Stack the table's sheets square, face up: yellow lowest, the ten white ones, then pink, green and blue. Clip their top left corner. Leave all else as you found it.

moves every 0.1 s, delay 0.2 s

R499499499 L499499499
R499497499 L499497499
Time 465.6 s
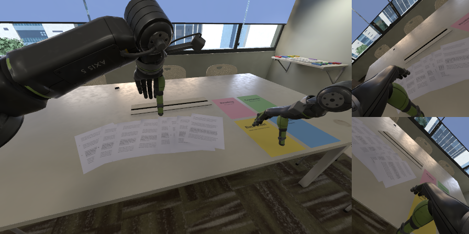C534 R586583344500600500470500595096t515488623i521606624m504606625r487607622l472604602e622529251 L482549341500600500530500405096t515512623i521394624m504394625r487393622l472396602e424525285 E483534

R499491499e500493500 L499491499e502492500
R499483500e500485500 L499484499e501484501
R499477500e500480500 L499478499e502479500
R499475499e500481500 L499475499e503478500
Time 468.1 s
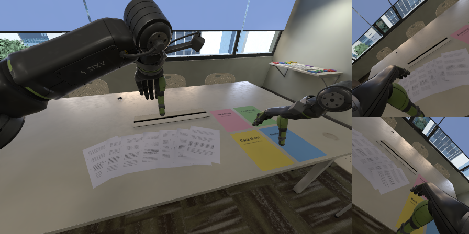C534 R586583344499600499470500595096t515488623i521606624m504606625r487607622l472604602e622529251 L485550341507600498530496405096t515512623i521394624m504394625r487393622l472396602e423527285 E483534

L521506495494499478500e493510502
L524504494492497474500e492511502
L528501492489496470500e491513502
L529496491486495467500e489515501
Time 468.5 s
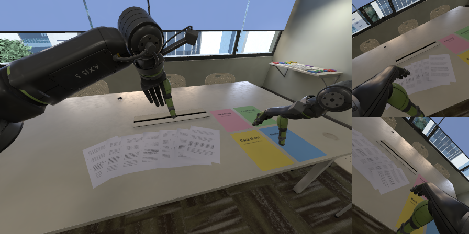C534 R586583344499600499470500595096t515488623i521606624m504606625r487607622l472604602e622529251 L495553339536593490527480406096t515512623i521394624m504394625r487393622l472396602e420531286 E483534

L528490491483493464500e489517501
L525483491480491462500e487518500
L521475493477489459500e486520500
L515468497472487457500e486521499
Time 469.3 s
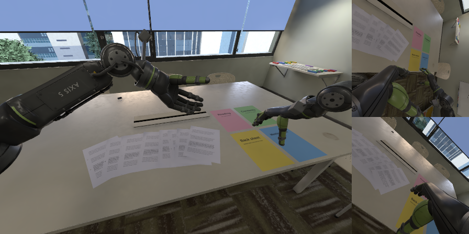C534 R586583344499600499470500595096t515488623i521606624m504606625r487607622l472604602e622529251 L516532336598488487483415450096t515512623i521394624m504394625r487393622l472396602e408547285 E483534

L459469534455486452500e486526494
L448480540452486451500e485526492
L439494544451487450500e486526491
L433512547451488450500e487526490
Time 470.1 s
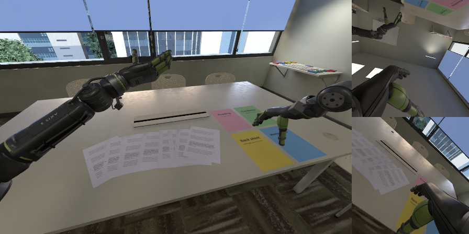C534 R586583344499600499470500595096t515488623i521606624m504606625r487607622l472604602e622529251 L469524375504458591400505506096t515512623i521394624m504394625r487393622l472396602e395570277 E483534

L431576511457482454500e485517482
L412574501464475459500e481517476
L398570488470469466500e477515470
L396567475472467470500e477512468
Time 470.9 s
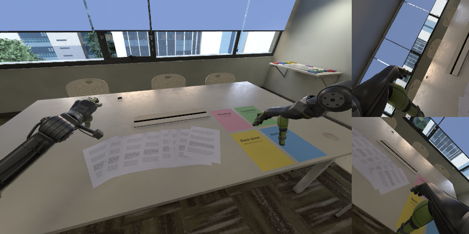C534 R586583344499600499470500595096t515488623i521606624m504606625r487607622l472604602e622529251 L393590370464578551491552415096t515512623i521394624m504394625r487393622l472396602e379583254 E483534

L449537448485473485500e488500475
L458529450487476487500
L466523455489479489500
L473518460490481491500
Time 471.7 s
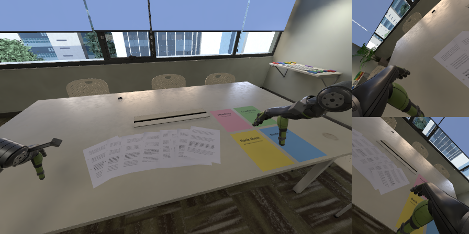C534 R586583344499600499470500595096t515488623i521606624m504606625r487607622l472604602e622529251 L358617329485599497564507423096t515512623i521394624m504394625r487393622l472396602e371583236 E483534

L497501494
hold
L500499499500500500500
hold
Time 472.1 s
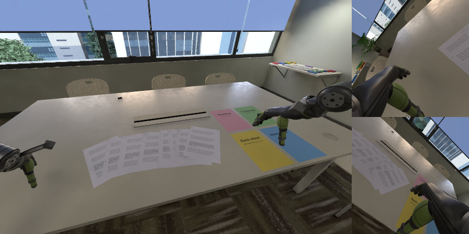C534 R586583344499600499470500595096t515488623i521606624m504606625r487607622l472604602e622529251 L356619324488599492569503427096t515512623i521394624m504394625r487393622l472396602e371583234 E483534

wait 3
L500498499
hold
hold
R498502500500501500500
R487516507501508498500
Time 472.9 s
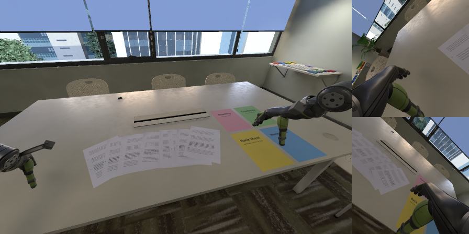C534 R586583344500600499470500595096t515488623i521606624m504606625r487607622l472604602e622529251 L356619324488599492569503427096t515512623i521394624m504394625r487393622l472396602e371583234 E483534

R474531515501514496500
R470535517501514495500
R472532516501513496500
R476526514502512497500
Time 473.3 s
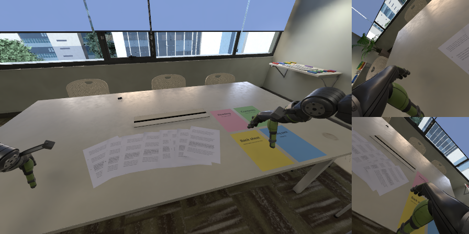C534 R579593349504600500483501599096t515488623i521606624m504606625r487607622l472604602e621530263 L356619324488599493569503427096t515512623i521394624m504394625r487393622l472396602e371583235 E483534

R484519510502510498500
R490514506502508498500
R490512505501507498500
R487512506501506498500
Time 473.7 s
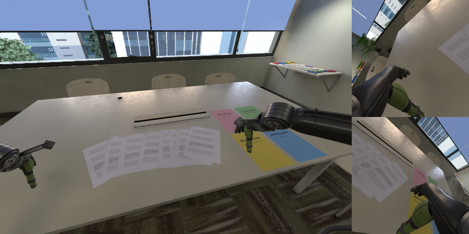C534 R571603354508600500501500600096t515488623i521606624m504606625r487607622l472604602e620543276 L356619324488599492569503427096t515512623i521394624m504394625r487393622l472396602e370583234 E483534

R486514507501506498500e476470527
R481523511501510498500e459464541
R475530515501514497500e442469554
R479524510501510498500e457487539
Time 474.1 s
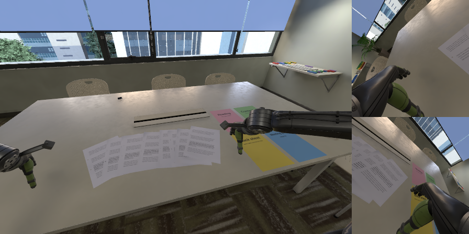C534 R565610358512599500512498599096t515488623i521606624m504606625r487607622l472604602e608529291 L356619324488599492569503427096t515512623i521394624m504394625r487393622l472396602e371583234 E483534

R491510503
R501500499501501500500
hold
hold
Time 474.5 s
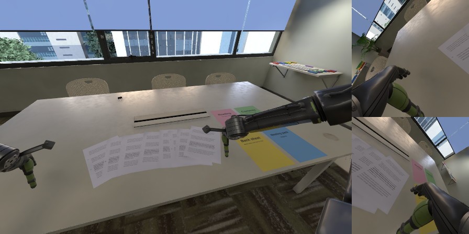C534 R559618361514599500523497597096t515488623i521606624m504606625r487607622l472604602e597525300 L356619324488599492569503427096t515512623i521394624m504394625r487393622l472396602e371583233 E483534

B506496498
B517487494
B529478490
B538472487
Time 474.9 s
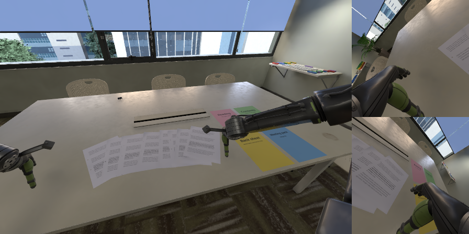C534 R559618362515599500523496597096t515488623i521606624m504606625r487607622l472604602e598526304 L356619325488599493569503428096t515512623i521394624m504394625r487393622l472396602e372583238 E483534

B540470486
B537472487
B528479490
B516488494
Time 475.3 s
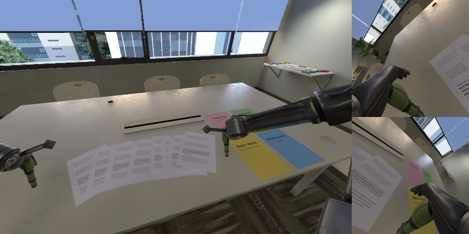C534 R559619361514599499523497597096t515488623i521606624m504606625r487607622l472604602e598526301 L356619324488599492569503427096t515512623i521394624m504394625r487393622l472396602e371583236 E483534

hold
R498495494
hold
hold
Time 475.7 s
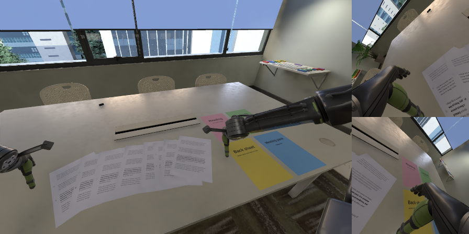C534 R559618360514599500523497597096t515488623i521606624m504606625r487607622l472604602e597525298 L356618323487599492569503428096t515512623i521394624m504394625r487393622l472396602e370583231 E483534

hold
hold
hold
hold
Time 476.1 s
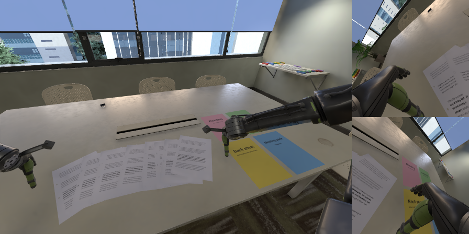C534 R559619361515599500523497597096t515488623i521606624m504606625r487607622l472604602e597526301 L356619324488599492569503427096t515512623i521394624m504394625r487393622l472396602e371583234 E483534

hold
hold
E508508
E529532
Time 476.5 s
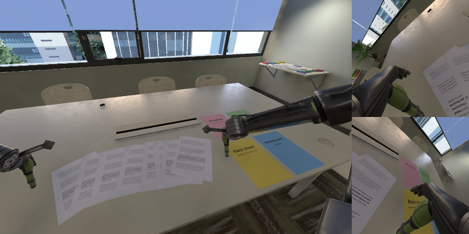C534 R559618361514599500523497597096t515488623i521606624m504606625r487607622l472604602e597526301 L356619324488599493569503427096t515512623i521394624m504394625r487393622l472396602e371583234 E483534

E555560
E574581
E575581
E555560
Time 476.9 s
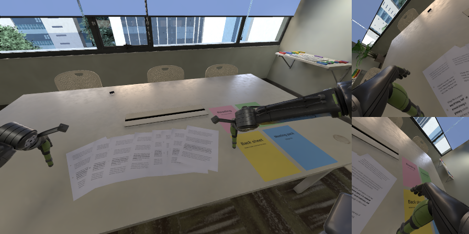C543 R578615352514599498537497593096t515488623i521606624m504606625r487607622l472604602e607522287 L372615345487599494558503418096t515512623i521394624m504394625r487393622l472396602e373579253 E491543

hold
hold
hold
hold
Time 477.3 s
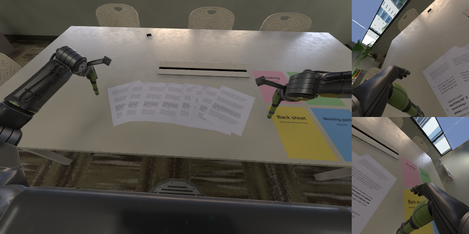C557 R604609334513599495557497582096t515488623i521606624m504606625r487607622l472604602e617517264 L401610374486599497538503407096t515512623i521394624m504394625r487393622l472396602e382574284 E504557

hold
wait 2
Re505509498
R499499499e512520493
R500500499e515526491
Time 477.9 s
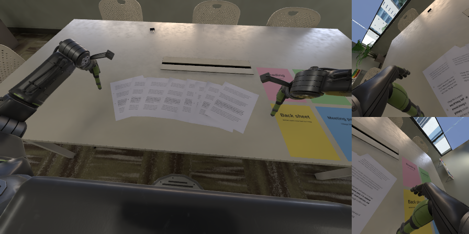C558 R605609333514599494558497582096t515488623i521606624m504606625r487607622l472604602e619518262 L403610374486599498537503407096t515512623i521394624m504394625r487393622l472396602e383574285 E505558

R500500499e514527491
Re511524492
Re509524493
Re507523495
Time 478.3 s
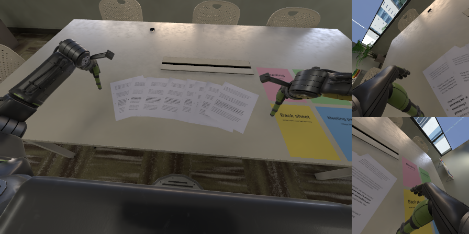C558 R605609333513599495558497582096t515488623i521606624m504606625r487607622l472604602e624529258 L403610374486599498537503407096t515512623i521394624m504394625r487393622l472396602e383574285 E505558

Re506520495
Re505516495
hold
hold
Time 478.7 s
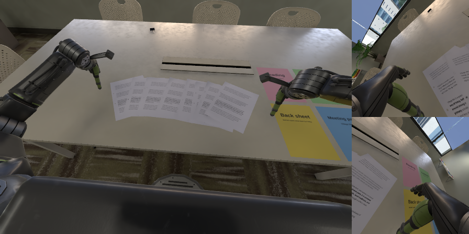C558 R605609333514599495558497582096t515488623i521606624m504606625r487607622l472604602e627538256 L403610374486599498537503407096t515512623i521394624m504394625r487393622l472396602e383574285 E505558

hold
R500499499
R502498498
R505496498500501500500
R508494497501502499500
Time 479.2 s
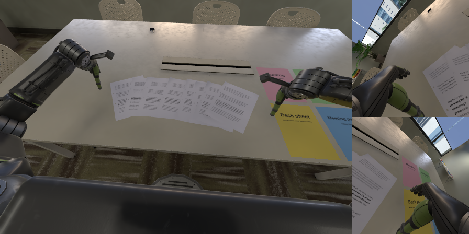C558 R605609333514599495558496582096t515488623i521606624m504606625r487607622l472604602e627539255 L403610374486599498537503407096t515512623i521394624m504394625r487393622l472396602e383574285 E505558

R512492496501503499500e502498493
R515491495501504499500e502494491
R517489494502504499500e502495489
R519488493502505499500e504498485
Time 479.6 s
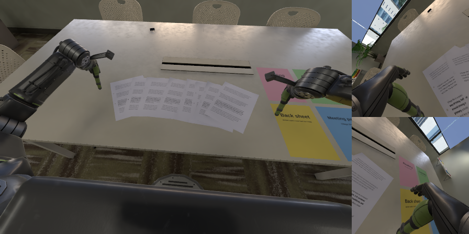C558 R610606332515599495561495579096t515488623i521606624m504606625r487607622l472604602e628538252 L403610374486599498537503407096t515512623i521394624m504394625r487393622l472396602e383574285 E505558

R521488491502506500500e503498485
R522489490502506500500e504500482
R522489488502506500500e503502483
R522490487502507500500e503504483
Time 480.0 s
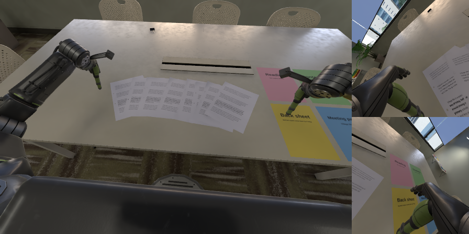C558 R619601329515599497568492573096t515488623i521606624m504606625r487607622l472604602e630537245 L403610374486599498537503407096t515512623i521394624m504394625r487393622l472396602e383574285 E505558

R521492486502507501500e503505481
R520496485501507502500e503509481
R518500484501507502500e503514481
R516505484500506502500e502517482
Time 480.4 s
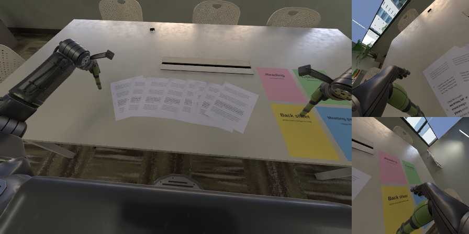C558 R629599323512599498575492566096t515488623i521606624m504606625r487607622l472604602e631540236 L403610374486599498537503407096t515512623i521394624m504394625r487393622l472396602e383574285 E505558

R513508485500505502500e500519486
R509512486499505502500e501520489
R504516488498504502500e500522493 Le500501499
R499518492498502502500e499525496
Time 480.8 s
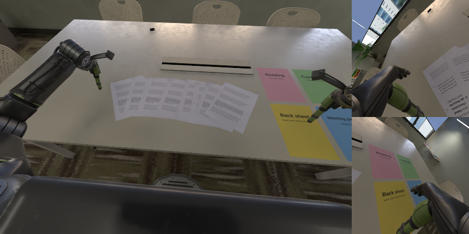C558 R634603317509600497581495559096t515488623i521606624m504606625r487607622l472604602e632549229 L402610375486599498537503407096t515512623i521394624m504394625r487393622l472396602e383574286 E505558

R493519496498500502500e498529499
R488520500498499503500
R483518505498498503500e496526510
R479516509498496502500e495526514
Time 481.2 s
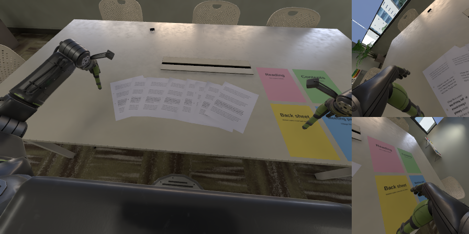C558 R632611315505600494581500558096t515488623i521606624m504606625r487607622l472604602e631561229 L402610375486599498537503407096t515512623i521394624m504394625r487393622l472396602e383574286 E505558

R476513512499495501500e495522515
R473510515499494501500e494520519
R472506517499493501500e494517521
R472503517499493500500e493514523
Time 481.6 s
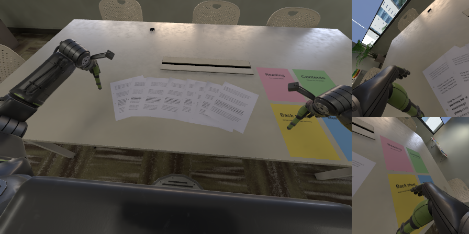C558 R621618321503600492577503564096t515488623i521606624m504606625r487607622l472604602e628571236 L403610375486599498537503407096t515512623i521394624m504394625r487393622l472396602e383574286 E505558

R472501517500492499500e493511522
R473499517500492498500e493508522
R475497516500492498500e493505522
R477495515501493498500e494503520
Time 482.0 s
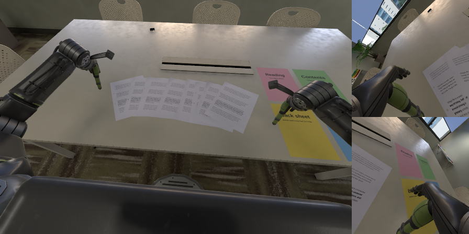C558 R609619329505599491569503573096t515488623i521606624m504606625r487607622l472604602e625576246 L403610374486599498537503407096t515512623i521394624m504394625r487393622l472396602e383574285 E505558

R479494513501494498500e494502519
R481494511501494498500e494501517
R485494509501495498500e495500514
R488494507501496498500e496499512
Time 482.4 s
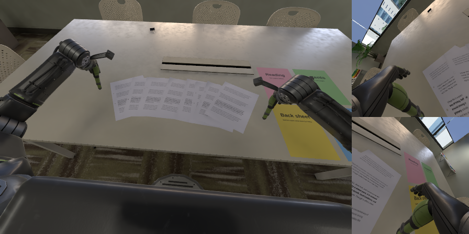C558 R600617335510599493561500579096t515488623i521606624m504606625r487607622l472604602e623577254 L403610374486599498537503407096t515512623i521394624m504394625r487393622l472396602e383574285 E505558

R491495506501497498500e497499509
R494496504e497499507
R497498501500499499500
hold
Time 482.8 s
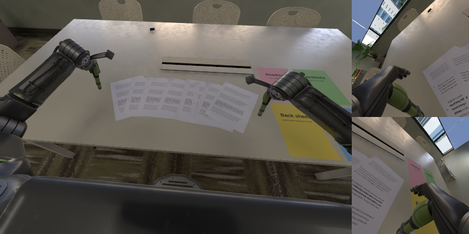C558 R596615338513599494557497582096t515488623i521606624m504606625r487607622l472604602e622577259 L403610374486599498537503407096t515512623i521394624m504394625r487393622l472396602e383574285 E505558

hold
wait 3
R500498498
hold
hold
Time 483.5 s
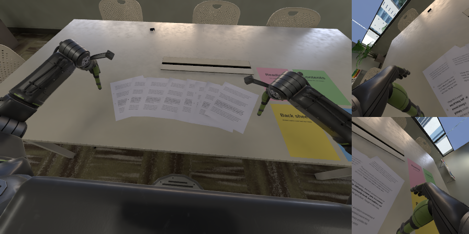C558 R596615338513599494557497582096t515488623i521606624m504606625r487607622l472604602e622577259 L403610374486599498537503407096t515512623i521394624m504394625r487393622l472396602e383574285 E505558

hold
Lt500502500i500497499m500499500
Lt500508496i500490495m500494497r500497499l500499499
Lt500516491i500483489m500487492r500490494l499494496
Lt501519487i500480485m500480486r500486491l498487490
Lt502516488i500485488m500486489r500481485l498484486
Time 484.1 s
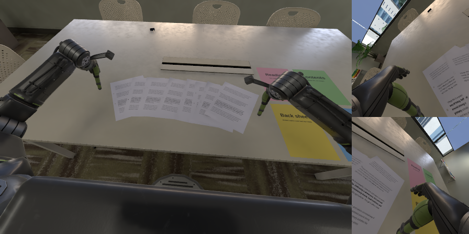C558 R596615338513599494557497582096t515488623i521606624m504606625r487607622l472604602e622576259 L403610374486599498537503407096t515521619i521385620m504387622r487389620l472395602e383574285 E505558

Lt499509492i500492492m500491492r500486489l498486486
Lm500495495l499491490
Lt497501498r500497497
Lt500500499m500498499l499497496
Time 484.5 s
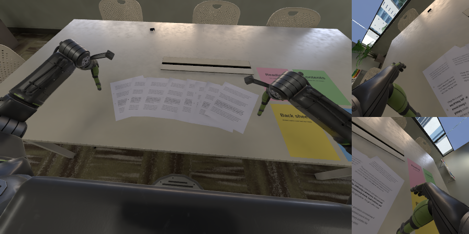C558 R596615338513599494557497582096t515488623i521606624m504606625r487607622l472604602e622576259 L403610374486599498537503407096t515536607i521371607m504371609r487371606l470378588e383574285 E505558

Rt500498500i500503499m500501500 Ll499497496
Rt500492496i500510495m500506497r500503499l500501499
Rt499485491i500515491m500514491r500509495l499506496
Rt502481487i500519487m500516489r500518488l498513490
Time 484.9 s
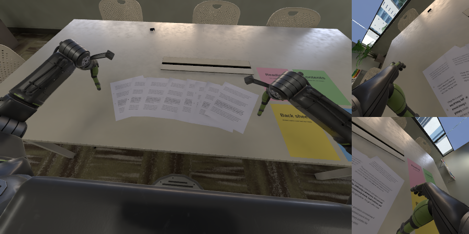C558 R596615338513599494557497582096t515485622i521609623m504608625r487607621l472604602e622576259 L403610374486599498537503407096t515536606i521370607m504369608r487369604l470377586e383574285 E505558

Rt504484487i500517486m500516487r500519486l498516486
Rt502491492l498514486
Rt498496496m500506495r500507494l499509490
Rm500503498
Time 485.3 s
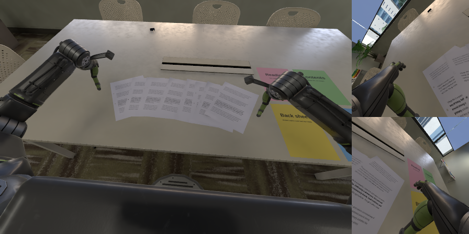C558 R596615338513599494557497582096t518465607i521628609m504628610r487628607l470619591e622576259 L403610374486599498537503407096t515536606i521370607m504369608r487369604l470376585e383574285 E505558

R500500499l499504496
R501513499 L502514502
R501532499 L504534507
R500541500l500501499 L505547508500499500500
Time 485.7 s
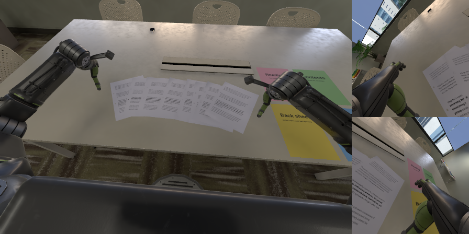C558 R596617338513599495557497582096t515463606i521630607m504630608r487631605l469624584e621577258 L403612375486599498537503407096t515536606i521370607m504369608r487369604l470376585e383575285 E505558

R500540500 L504548506
R500532499 L502541502
R500523498 L501529499
R500518498 L500521499
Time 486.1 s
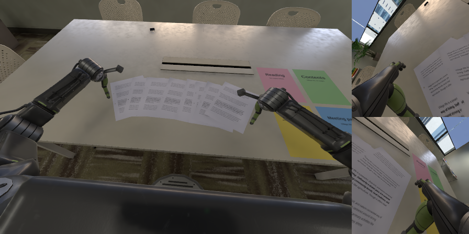C558 R596634338513599494557497582096t515463606i521630607m504630608r487631605l469625583e619583256 L404633377486599497538503407096t515536606i521370607m504369608r487369604l470376585e388583286 E505558

R500518499 L500519499
R500514500 L500516499
R500509499 L500512500
R500507499 L500509499
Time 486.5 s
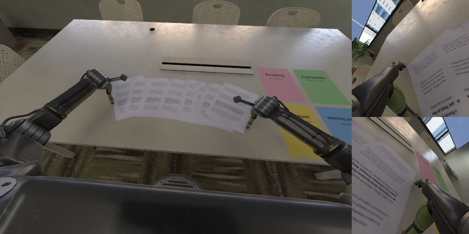C558 R596642338513599494557497582096t515463606i521630607m504630608r487631605l469625583e618586256 L404642378486599497538503407096t515536606i521370607m504369608r487369604l470376585e390586286 E505558

R500506499 L500507499
R500504499 L500504499
hold
R500502499500500500500
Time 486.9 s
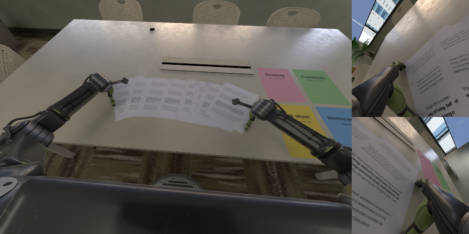C558 R596645338513599494557497582096t515463606i521630607m504630608r487631605l469625583e617587256 L404645378486599497538503407096t515537605i521370607m504369608r487369604l470376585e391588286 E505558

Rt501501501
hold
R501502498 L500501499t501499501
R501504498 L500503499e499499501
Re501499501 L500504499t501499502
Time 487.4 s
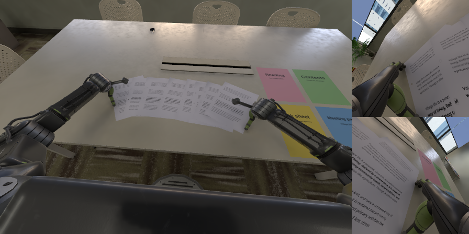C558 R596645338512599494557498582096t514463606i521630607m504630608r487631605l469625583e617587256 L404645378486599497538503407096t515537605i521370607m504369608r487369604l470376585e391588286 E505558

R500504499
Rt502501502
hold
Lt502499502
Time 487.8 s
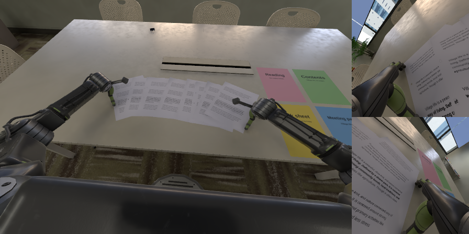C558 R596645339512599494557498582096t514463605i521630607m504630608r487631605l469625583e618586257 L405645378487599496538502407096t514537606i521370607m504369608r487369604l470376585e391587287 E505558

hold
Rt503502502
Ri501499500 Lt502498501
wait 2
Lt502498502
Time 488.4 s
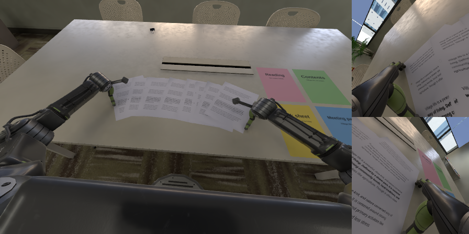C558 R596645339512599493557499582096t515463606i521630606m504630608r487631605l469625583e618586257 L404645378487599496538501407096t514537605i521370607m504369608r487369604l470376585e391587287 E505558

Lt503498502
Ri500499501 Lt503498503
hold
Lt503497503
hold
Rt503503502i500499501
hold
Rt503503503
Ri500499501
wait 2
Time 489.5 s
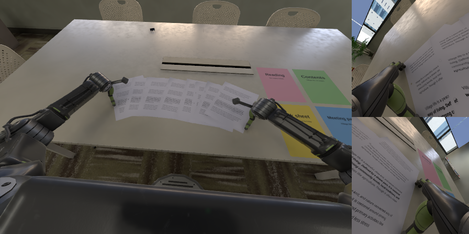C558 R596645339512599494557498582096t515463605i521630607m504630608r487631605l469625583e618586257 L404645378487599496537501407096t515537605i521370607m504369608r487369604l469376585e391587287 E505558

Rt503504503
Lt503496503
hold
hold
hold
hold
hold
Lt502496504
hold
hold
hold
hold
hold
Rt503503503i501499501
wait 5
Ri500499501
hold
hold
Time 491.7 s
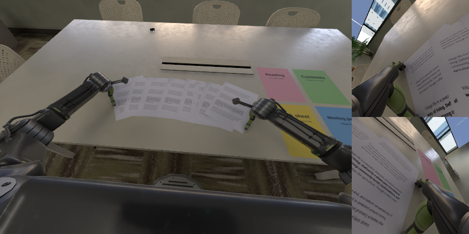C558 R596645339512599494557498582096t515463605i521630607m504630608r487631605l469625583e618586257 L405645378487599496537501407096t515537606i521370607m504369608r487369604l469376585e391587287 E505558

hold
hold
Rt503504503
hold
hold
Ri500498501
hold
hold
Lt502496503
Rt503503503
hold
Ri500499501
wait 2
